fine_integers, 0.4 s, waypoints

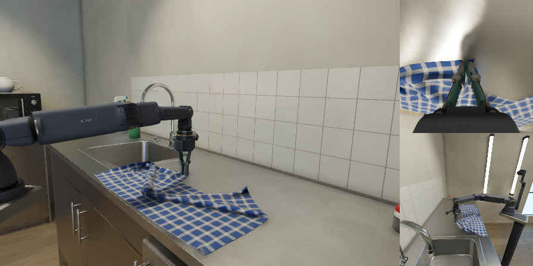R 493 464 926, 0 0 -100, 95 -30 0, 4. Camera 641 -544 1247, -9 98 -17, 100 9 2
49274,46411,92626,25359,18522,-82,392

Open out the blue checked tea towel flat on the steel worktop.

49017,46662,93069,25309,18588,-71,500
